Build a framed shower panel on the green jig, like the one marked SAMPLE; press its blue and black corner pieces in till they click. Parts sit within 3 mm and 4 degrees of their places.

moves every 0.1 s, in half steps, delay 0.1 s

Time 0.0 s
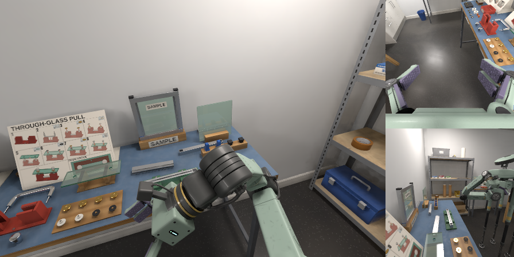C531 R460593293420558481483510598120e546624353

hold
Re520490500
Re552466496
Re574454494
Re578450487
Re577448482
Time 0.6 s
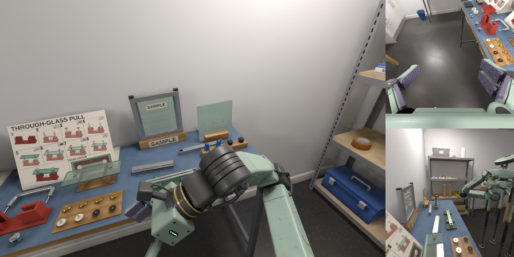C531 R460593293421558481483509598120e560616351

Re574448478
Re557460481
hold
hold
hold
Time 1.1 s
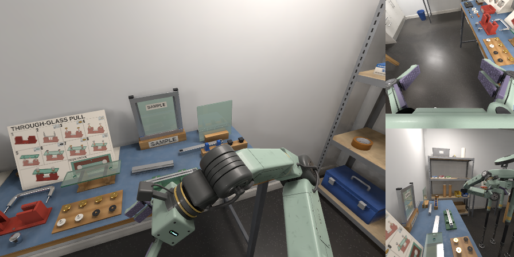C531 R460593293420558481483510598120e571607348

R512496531500500500460
R525494562500502500460
R530498577498512498460
R529504579499524494460
R531506581500532492460
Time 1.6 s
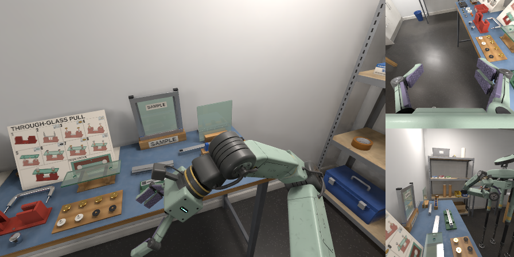C531 R465593308420559487492510599101e579613345

R533508584500536492460
R534508588498538491460
R535510592498538491460
R538512597500538492500
R538514597500536492500
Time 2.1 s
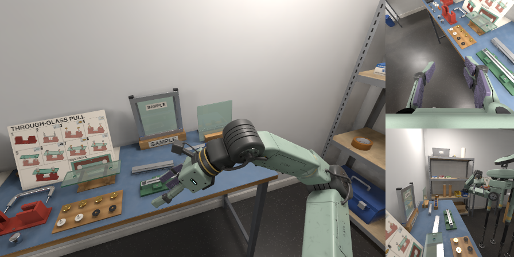C531 R474595330424564510523512597060e589611339

R540516599500536492500
R541516604500536492500
R541516602500536492500e519494485
R539518601500536492500
R539520601500536492500
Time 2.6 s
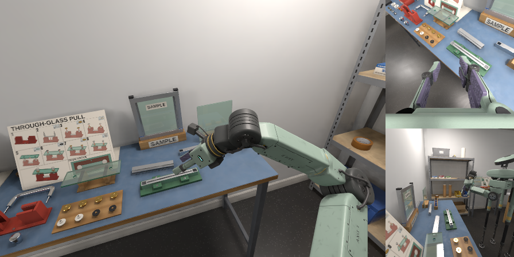C531 R486600360437570534556510582043e598609333

R540518599500536492500
R542520600500538492500
R540522599500538492500
R540522597500538492500
R537520593500536492500
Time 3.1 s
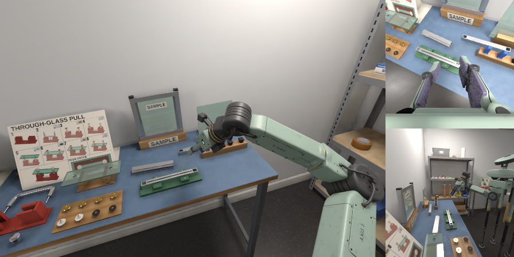C531 R496605384455574550579507561043e599605332

R535522590500538492500
R532524586500538492500
R530524575499534494500
R527522569499530494500
R524524566501520496500
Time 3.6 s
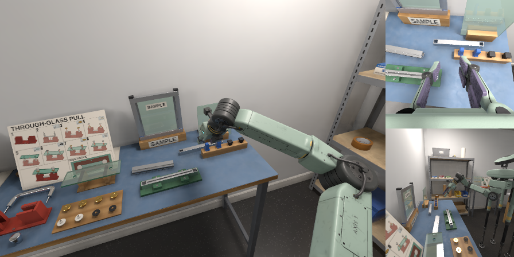C531 R505611406478578559595502533043e594599334

R521526559
R516524546
R510520531
R502510513
R499504504
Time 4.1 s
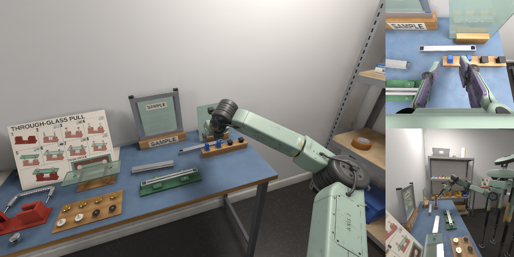C531 R510617419483578560596500527043e592602336

hold
R500500500
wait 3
R495534515
R490566531
R488580538500502500500
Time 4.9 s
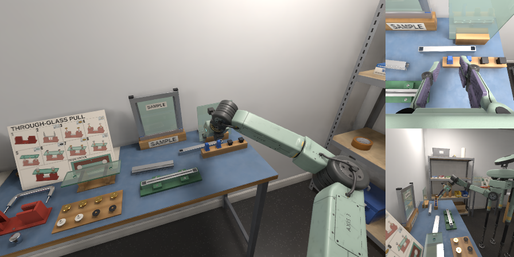C531 R509622421483578560596500527043e591605337

R490570539
R492554533
R493540527
R495520515
hold
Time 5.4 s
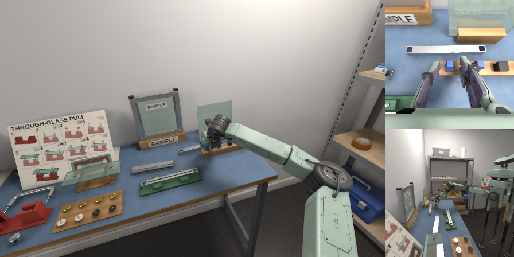C531 R507636429483578561596500526043e588611340

hold
R502498498500500500460
R502500500500500500460
R500500500500500500460
R500500500500500500463
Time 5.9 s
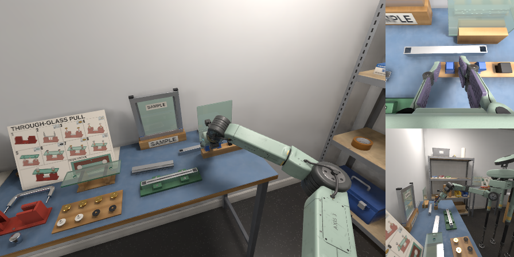C531 R507637430483578561596500526033e588611340

hold
R500500500
hold
hold
hold
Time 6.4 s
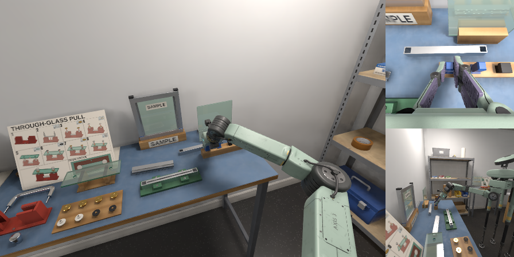C531 R507637430483578561596500526017e588611340

hold
R500480500
R497462495
R487460473
R474472446
R466482426
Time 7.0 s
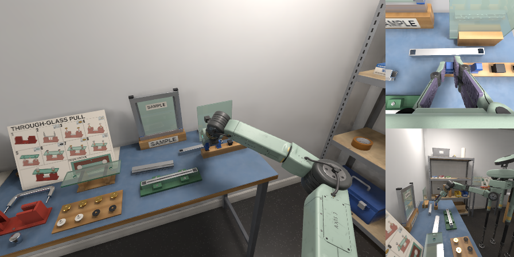C531 R506631427483578561596500526017e587608340

R460492415
R458500412e500498500
R458504414498498500500
R464510426
R471514437
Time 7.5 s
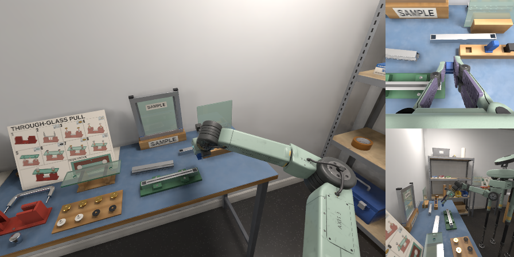C531 R495629406483577561596500527017e588606339

R480514457
R485514473
R492510486
hold
hold
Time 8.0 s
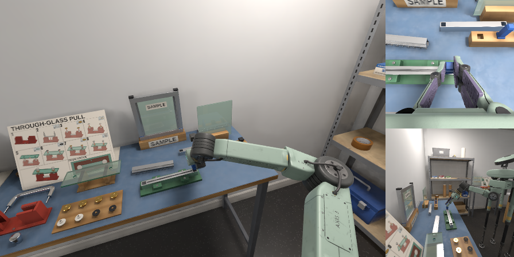C531 R490633395483578561596500527017e587606340

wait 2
R500502500
R500504500
R500508500
R500510500
R500512500
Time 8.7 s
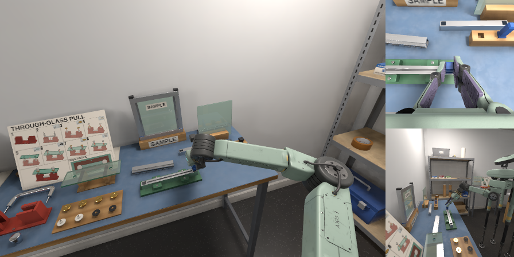C531 R490633395483578560596500527017e587606340

R500512500
R500512500
R500512500
R500512500
R500510500
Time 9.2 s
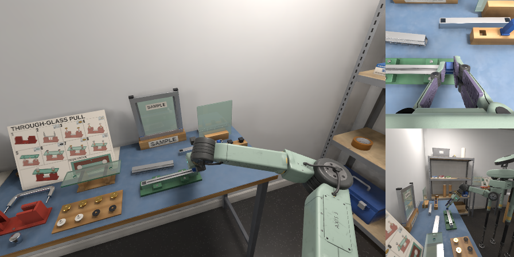C531 R490637395483578561596500527017e588608340

R500510500
R500514500
R500520502
R500524502
R500528502
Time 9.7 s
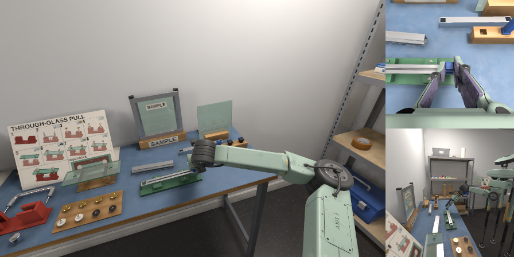C531 R490638395482577562596501527017e588609340

R500502502500500500500
R500502502498500500500
hold
hold
hold
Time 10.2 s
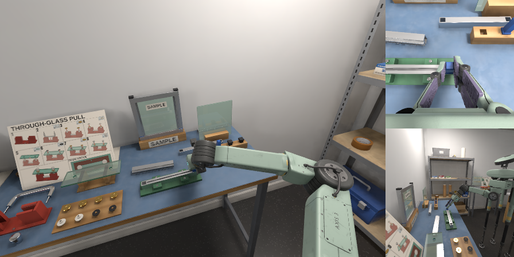C531 R490638395482577562596500527017e588609340

R500502500498500500500
R500502500498500500519
hold
hold
hold
hold
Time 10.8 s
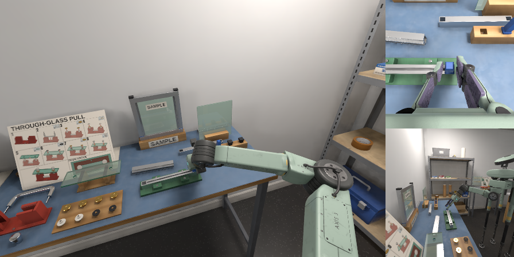C531 R490638395483577561596500527034e588609340

hold
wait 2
R507472477
R514444462500500498506
R524432482
R533440519502500500500
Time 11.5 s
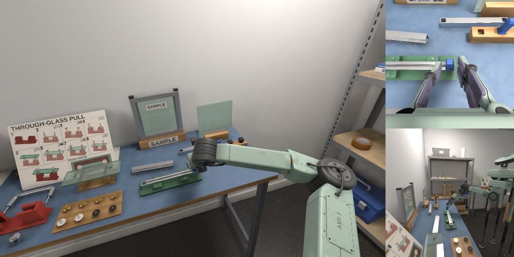C531 R492630390483577561596500527038e590604338

R549456552504500503500
R562470569
R573484577504500501500
R573498577506500501500
R573508577506500501500
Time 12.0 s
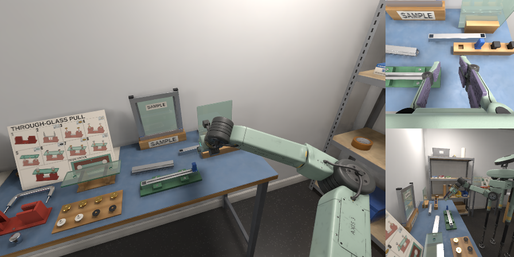C531 R505622404482576563596500527042e596604334

R565514572504500501500
R557518562504500501500
R547520550504500501500
R534520535504502501500
R522516523504502501500
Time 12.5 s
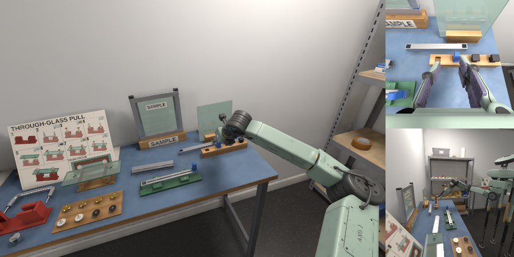C531 R523626423481573566596500528042e602612330

R510508512504500501500
hold
R500500500
hold
hold
R495518515
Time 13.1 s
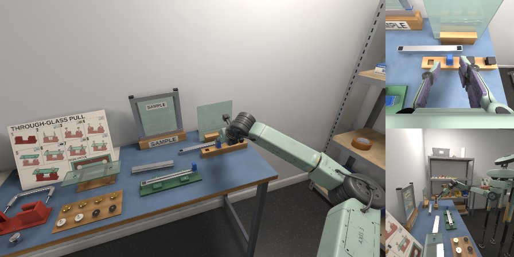C531 R525627425481572567596500527042e602613329

R490534529
R489540535
R492534531500502500500
R493526525
R493520517
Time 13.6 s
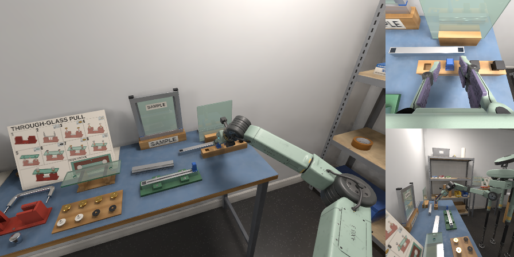C531 R523635432482572567596500527042e598617333

R498512510
hold
hold
R500500500500500500460
R500500500500500500460
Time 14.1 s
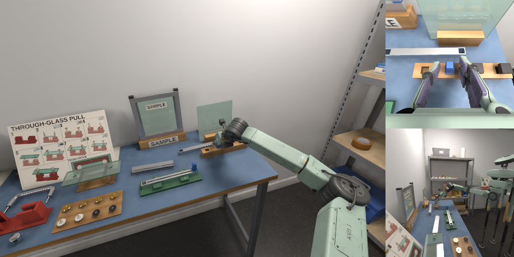C531 R522638434482572567596500526042e598618334

R500500500500500500460
hold
hold
hold
hold
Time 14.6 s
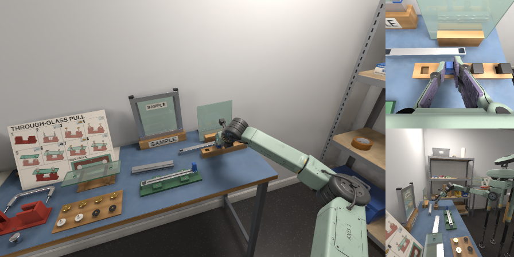C531 R522638434482572567596500526017e598618334

hold
hold
hold
R500480500
R494462497
R469460480
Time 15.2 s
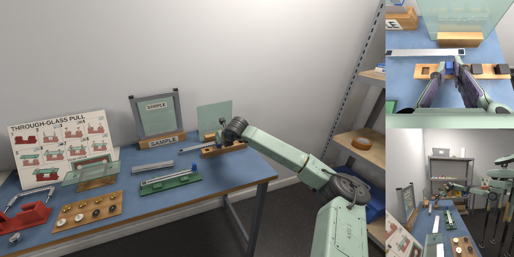C531 R522635434482572567596500526017e598617334

R442472464
R422480452
R413482444
R406484441
R404486440
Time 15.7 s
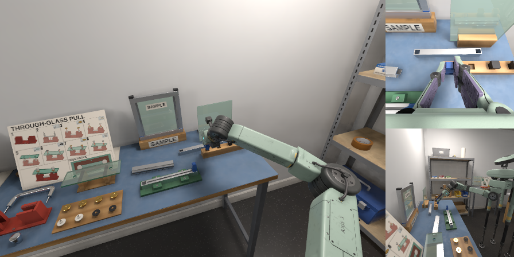C531 R501627421482572567596500526017e589609339

R408490441
R406490439
R406492441
R407494443
R408496441
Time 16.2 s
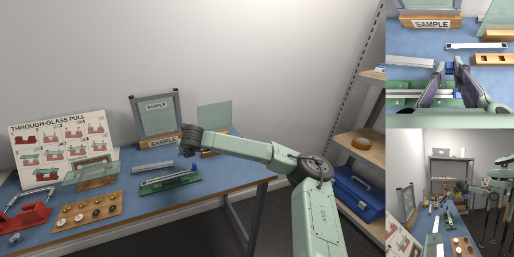C531 R476625405482572567597500526017e573603346

R406498441500498500500
R404500440
R408506441
R408510441
R411514444
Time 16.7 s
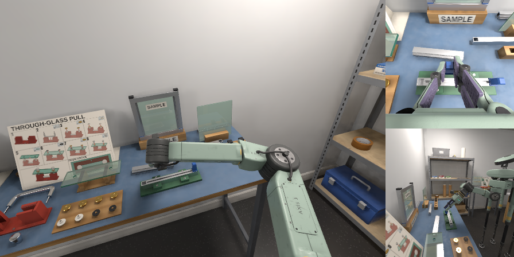C531 R451626389482572567596500527017e551599351

R426522453
R440526462
R458526474
R475524483
R489514492
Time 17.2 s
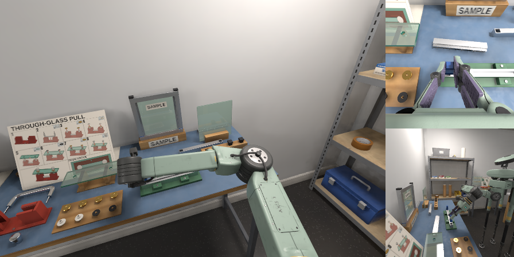C531 R437632380482572567596500527017e537600352

R496504497
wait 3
R500500500
R498502502
R498506502
R498510502
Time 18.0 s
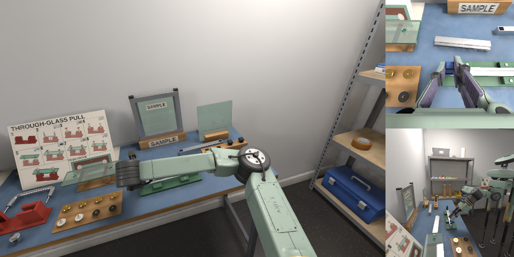C531 R436633380481572567596500527017e536601352

R500512500
R500512500
R500512500
R500512500
R500512500
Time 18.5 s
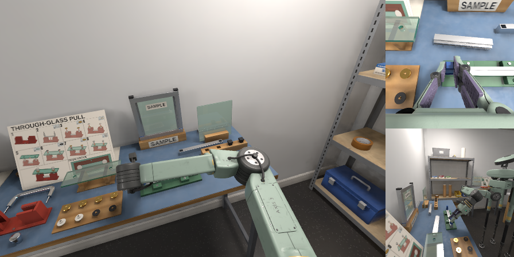C531 R436637380481572567596500527017e536602352

R500512500498500502500
R500512500
R500514500
R498518502
R498522502
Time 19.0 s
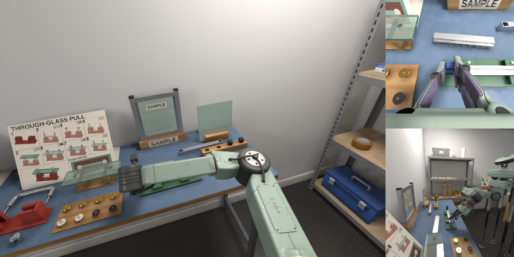C531 R436638380481571567596501527017e537603352

R498528502
R498530502
R498502500498500500500
hold
hold
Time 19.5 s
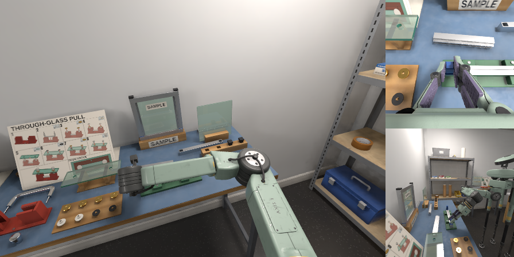C531 R436638380481571568596500527017e537603352

hold
hold
hold
R500500500500500500500
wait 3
R500500500500500500519
hold
hold
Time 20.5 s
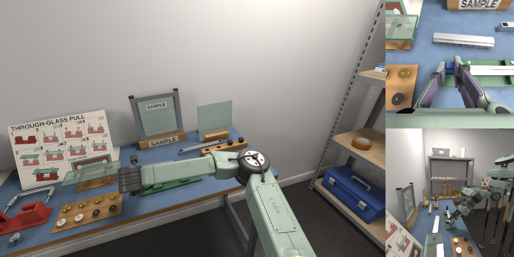C531 R436638380481571568596500527017e536603352

hold
hold
hold
hold
hold
R507476475498500500500
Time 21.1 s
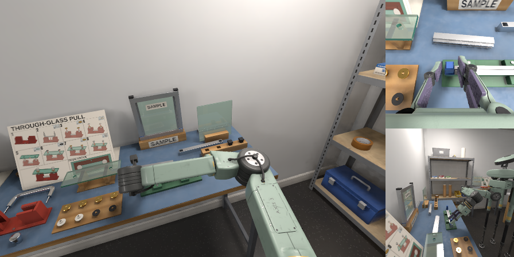C531 R436638380481571568596500527036e537603352

R513450456496498499519
R514434468497494495500
R515432497495492493500
R521426516494490491500
R530420524492488488500
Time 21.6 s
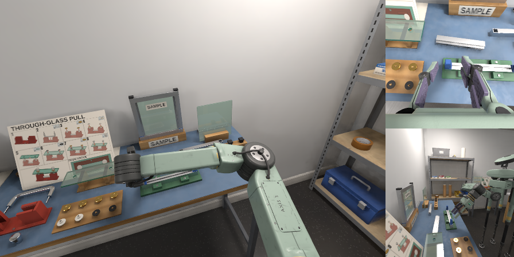C531 R439624375481574564595498531054e538597351

R536422525492484486500
R539430528492484486500
R533456527492484486500
R524482521492486488500
R512498511495492493500
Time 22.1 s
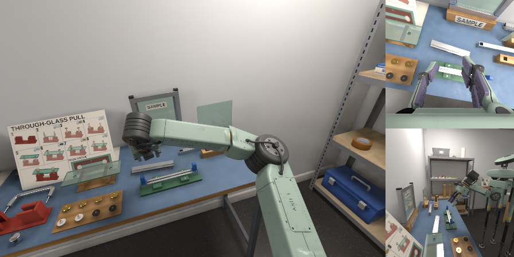C531 R448607382481581556589490545055e544588348

hold
hold
R500500500500500500500
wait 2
B500502500
B501506500
B503511500
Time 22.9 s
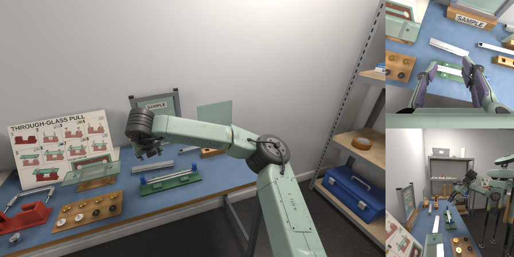C531 R449607382482582554587489547055e544588348

B504516500
B505520500
B505524500
B506528500
B507532500
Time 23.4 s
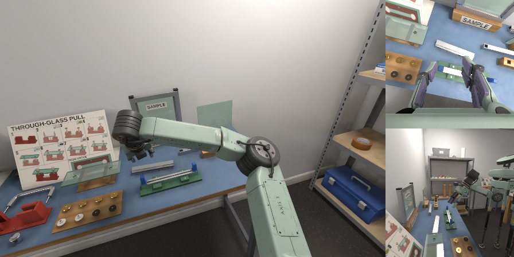C531 R440607380482582554587489547055e536588346

B508534500
B508537501
B508539501
B509541500
B510543500
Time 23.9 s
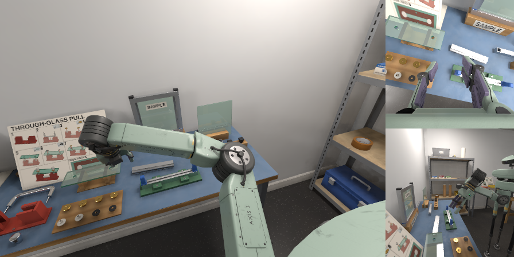C531 R419607375482582554587488547055e513588340

B510544500
B510544500
B510544500
B510544500
B509543501
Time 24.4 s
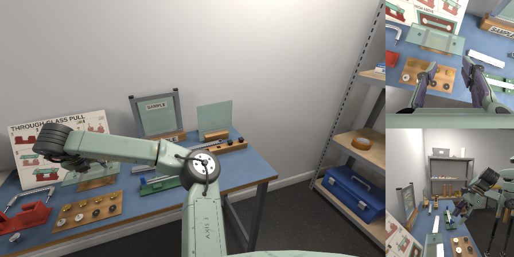C531 R398607369482582554587488547055e494588335

B509541501
B509540500
B508537500
B507534500
B507531500
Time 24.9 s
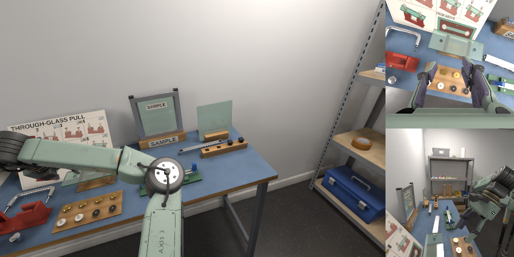C531 R376607364482582554587488547055e472588330

B507529500
B506525500
B504520500
B503516500
B502512500
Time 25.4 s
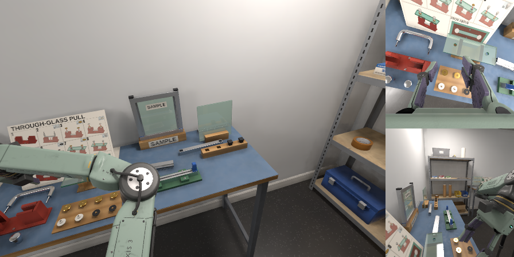C531 R362607360482582554587488547055e458588326

B502507500
hold
hold
hold
hold
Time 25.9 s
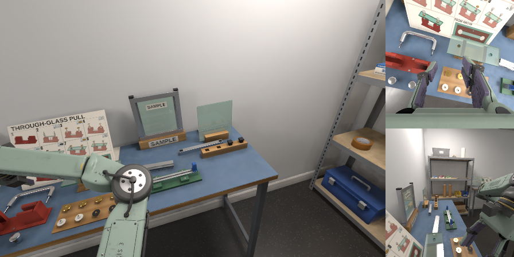C531 R358607359482582554587488547055e454588325

R500500500
R507498505495492493500
R516496511491482486500
R529496520488476479500
R539498528486474477500
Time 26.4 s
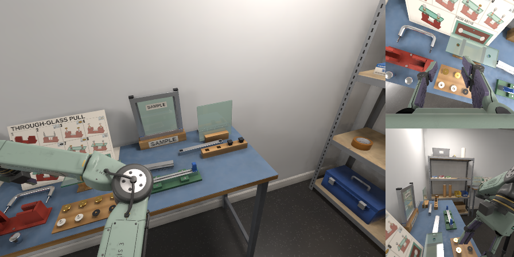C531 R362607362484587547580484557055e455588325

R548502534486474477500
R555506539486474477500
R563510545486474477500
R569514552486472477500
R575516555486472477500
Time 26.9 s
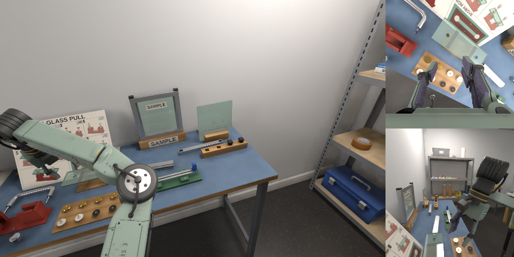C531 R375608371492594534562478576055e458588325

R577518556486474477500
R579520556486474477500
R580522558486474477500
R580524560489474475500
R578526558489472475500
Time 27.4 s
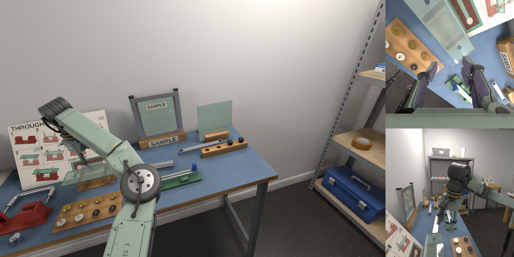C531 R398614388507598519533479592055e460588325

R577528556487472475500
R573528553486474477500
R566528550488474477500
R560528546489472475500
R553528541489472475500
